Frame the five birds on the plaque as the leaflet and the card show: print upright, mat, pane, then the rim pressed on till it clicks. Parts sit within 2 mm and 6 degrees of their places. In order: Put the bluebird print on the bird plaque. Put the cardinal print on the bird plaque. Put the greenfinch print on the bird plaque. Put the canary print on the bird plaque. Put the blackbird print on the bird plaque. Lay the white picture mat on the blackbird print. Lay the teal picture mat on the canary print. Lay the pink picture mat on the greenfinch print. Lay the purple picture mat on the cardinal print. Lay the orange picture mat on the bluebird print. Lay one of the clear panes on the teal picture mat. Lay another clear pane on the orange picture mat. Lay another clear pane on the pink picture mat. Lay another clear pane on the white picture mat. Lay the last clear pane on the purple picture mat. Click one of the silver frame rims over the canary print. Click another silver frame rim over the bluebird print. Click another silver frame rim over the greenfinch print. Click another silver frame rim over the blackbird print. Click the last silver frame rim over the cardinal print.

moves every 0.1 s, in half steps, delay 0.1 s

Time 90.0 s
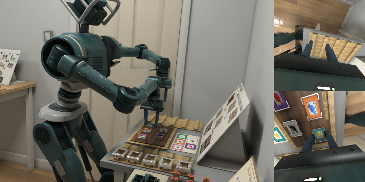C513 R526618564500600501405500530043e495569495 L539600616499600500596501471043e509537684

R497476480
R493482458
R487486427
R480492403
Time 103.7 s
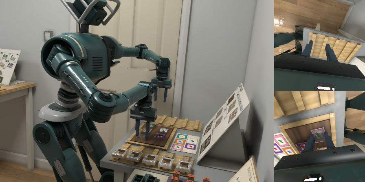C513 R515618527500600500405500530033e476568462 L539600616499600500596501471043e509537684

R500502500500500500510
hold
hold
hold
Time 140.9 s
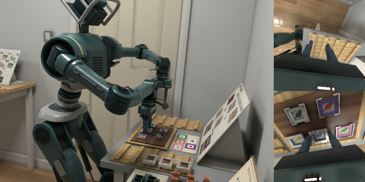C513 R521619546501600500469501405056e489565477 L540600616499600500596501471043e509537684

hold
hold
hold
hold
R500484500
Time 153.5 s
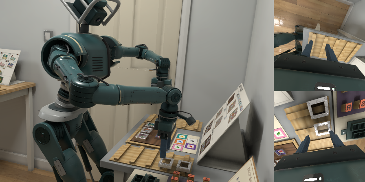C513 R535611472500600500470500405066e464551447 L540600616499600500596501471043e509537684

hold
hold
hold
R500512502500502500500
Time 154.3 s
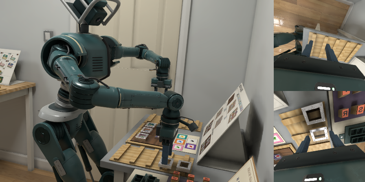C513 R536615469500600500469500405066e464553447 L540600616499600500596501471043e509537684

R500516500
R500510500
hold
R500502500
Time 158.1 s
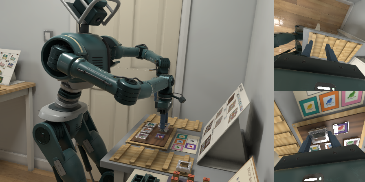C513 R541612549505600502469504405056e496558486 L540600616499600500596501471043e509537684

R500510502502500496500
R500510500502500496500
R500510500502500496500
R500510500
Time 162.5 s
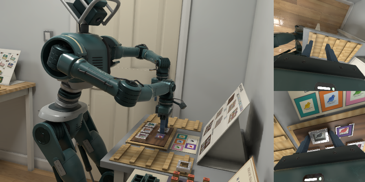C513 R541619550501600500469500405066e496560488 L540600616499600500596501471043e509537684

R503464484
R506472462
R508482433
R510490411
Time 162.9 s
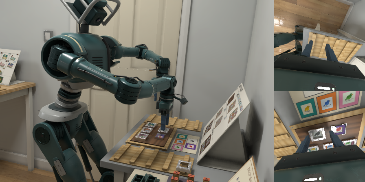C513 R542612546501600500469500405066e496557485 L540600616499600500596501471043e509537684

R511494399
R513498399
R512500401
R511502399500500502500
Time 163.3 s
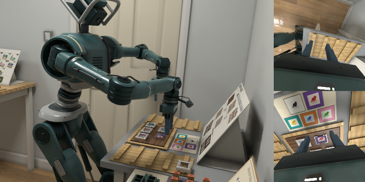C513 R544611526501600501469501405066e490555472 L540600616499600500596501471043e509537684

R511500399
R511500399
R511500399
R513500399
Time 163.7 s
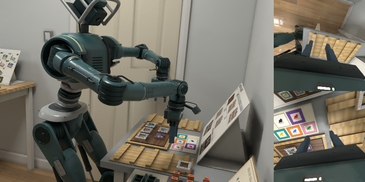C513 R547611504500600501469501405066e483553463 L540600616499600500596501471043e509537684

R513500399
R513500399
R511502399
R512502403
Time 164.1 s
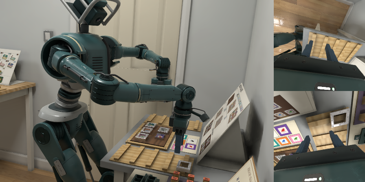C513 R550611483500600501469501405066e478551457 L540600616499600500596501471043e509537684

R509502423
R507500447
R502500474
R501500492
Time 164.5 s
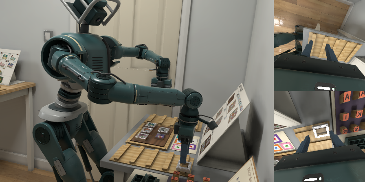C513 R551611466500600501469501405066e477550455 L540600616499600500596501471043e509537684

hold
hold
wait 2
R500512502
R500522502
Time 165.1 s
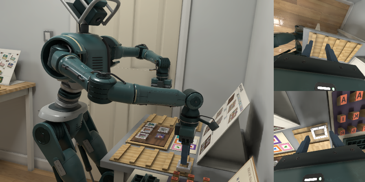C513 R552611465501600500469501405066e477550455 L540600616499600500596501471043e509537684

R498528500
R500524500
R500520500
R500516500
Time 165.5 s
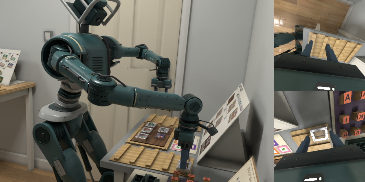C513 R552616465500600500469501405066e477552456 L540600616499600500596501471043e509537684

R500512500
R500506500
hold
R500500500500500500481
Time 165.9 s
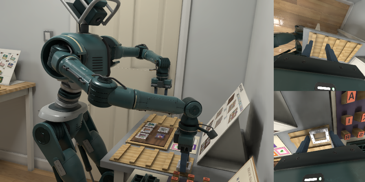C513 R552619465500600500469501405066e477553457 L540600616499600500596501471043e509537684

hold
hold
hold
hold
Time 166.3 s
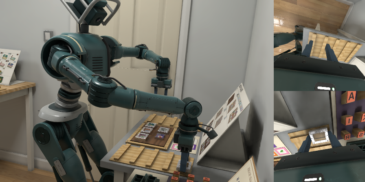C513 R552619465500600500469501405057e477553457 L540600616499600500596501471043e509537684

hold
R500482500
R498466502
R495462518
R489472541
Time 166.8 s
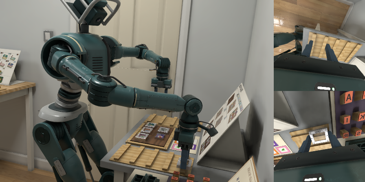C513 R552615465501600500469501405056e477552456 L540600616499600500596501471043e509537684

R482480569
R478488592
R475494604
R475498604
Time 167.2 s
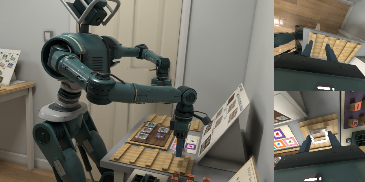C513 R548610479501600500469500405056e476551455 L540600616499600500596501471043e509537684

R475500606
R475500604
R475500604
R475500604e528518534
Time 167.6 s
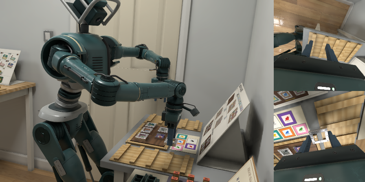C513 R543610501501600500469500405056e480552459 L540600616499600500596501471043e509537684

R473500604
R475500602
R481498581
R488500555
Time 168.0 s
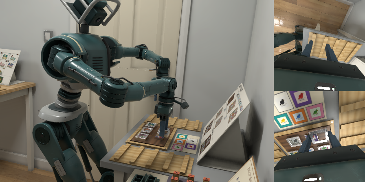C513 R537610523500600500469500405056e486556467 L540600616499600500596501471043e509537684

R494500526
R497500508
hold
hold
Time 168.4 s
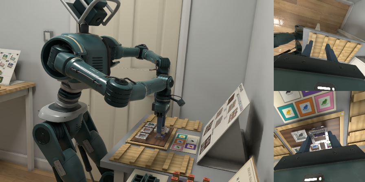C513 R535610531500600500469501405056e489556471 L540600616499600500596501471043e509537684

hold
R500504500502500496500
R500510500502500494500
R498512500501500492500
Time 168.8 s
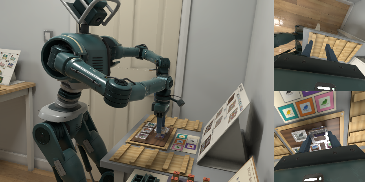C513 R535611531502600501469502405056e488557470 L540600616499600500596501471043e509537684

R500510500501500492500
R500510500504500494500
R500510500504500496500
R498510500502500496500
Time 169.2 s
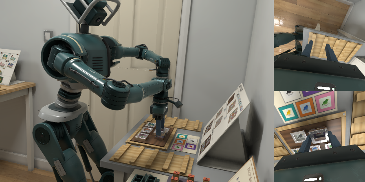C513 R535613531507600503469505405056e487558469 L540600616499600500596501471043e509537684

R500510500502500496500
R500510500
R500508500
R500506500
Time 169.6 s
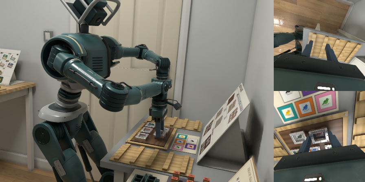C513 R535615531509600504470507405056e485559468 L540600616499600500596501471043e509537684

R502502502
R504502502
R506502502498500502500
R504502502496500506500
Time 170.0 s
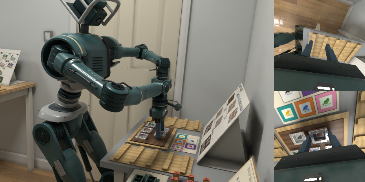C513 R536616531509600504469506405056e485560468 L540600616499600500596501471043e509537684

R502504502497498510500
R502506502497498510500
R500506502497500508500
hold
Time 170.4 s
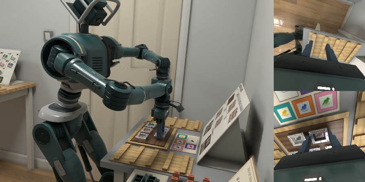C513 R536617531501600500469501405056e488559471 L539600616499600500596501471043e509537684

hold
hold
R500506500
R500510500
R500514500
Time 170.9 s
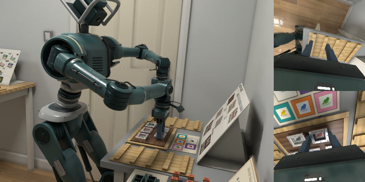C513 R536618531501600500469500405056e488560472 L540600616499600500596501471043e509537684

R500516500
R500522500
R500526500
hold
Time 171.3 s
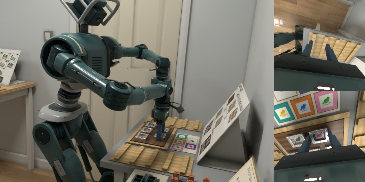C513 R536618531501600500469500405056e488560472 L539600616500600500596500471043e509537684

hold
R500516500
R500510500
R500504500
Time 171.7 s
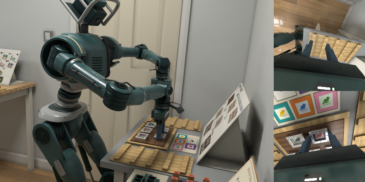C513 R536619531501600500469500405057e488560472 L539600616499600500596501471043e509537684

R500498502
hold
hold
hold
R500498502502500500510
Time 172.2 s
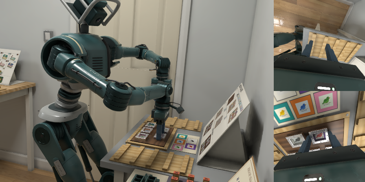C513 R536619531501600500469500405056e488560472 L540600616499600500596501471043e509537684

hold
R500500498
hold
hold
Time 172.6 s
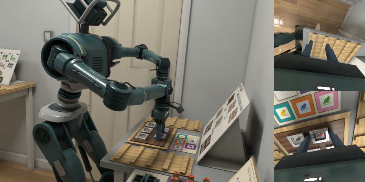C513 R536618531501600501469501405066e488560472 L540600616499600500596501471043e509537684

hold
R500490500
R500480500
R500472500
R498472498
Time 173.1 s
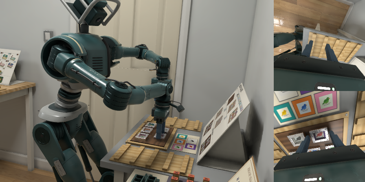C513 R536616531501600501469501405066e488559471 L540600616499600500596501471043e509537684

R489470485
R476470466
R458470441
R445470423
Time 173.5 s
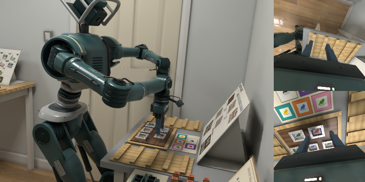C513 R533610528501600501469501405066e486556467 L540600616499600500596501471043e509537684

R438476414
R438482412
R438486412
R438486414
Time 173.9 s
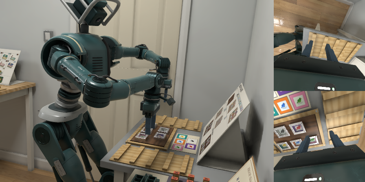C513 R521605510502600501469501405066e471552452 L540600616499600500596501471043e509537684

R436486414
R438484414
R438486414
R440490416
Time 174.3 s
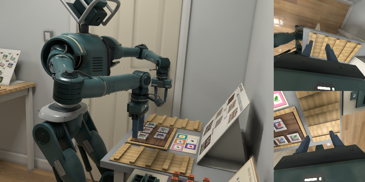C513 R508601491502600501469501405066e451548441 L540600616499600500596501471043e509537684

R452494433
R467498454
R484500477498500502500
hold
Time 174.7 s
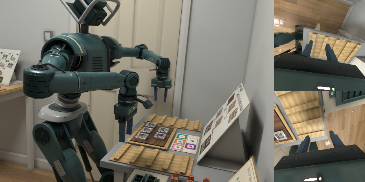C513 R498600477502600501469501405066e433543437 L539600616499600500596501471043e509537684

hold
hold
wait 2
R502500500
hold
